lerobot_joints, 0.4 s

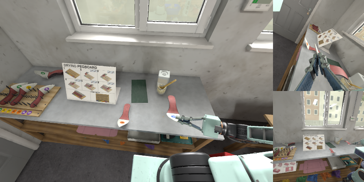R joints 85 59 30 119 28 67 -26, 315 -65 187, 27 94 -23, 64 0 76, 3. Torso joints 409. Base. Head 6 49. Camera -2 143 763, 66 7 -75, 10 -99 0
{"j1.pos": 85.1, "j2.pos": 59.5, "j3.pos": 30.5, "j4.pos": 119.3, "j5.pos": 28.2, "j6.pos": 66.8, "j7.pos": -26.0, "grip.pos": 2, "t1.pos": 409.4, "forward.pos": 0.0, "left.pos": 0.0, "turn_left.pos": 0.0, "pan.pos": 5.8, "tilt.pos": 48.8}

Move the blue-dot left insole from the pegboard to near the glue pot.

{"j1.pos": 84.6, "j2.pos": 61.3, "j3.pos": 29.7, "j4.pos": 118.1, "j5.pos": 27.7, "j6.pos": 66.4, "j7.pos": -26.6, "grip.pos": 0, "t1.pos": 409.3, "forward.pos": 0.0, "left.pos": 0.1, "turn_left.pos": 0.0, "pan.pos": 5.6, "tilt.pos": 48.7}
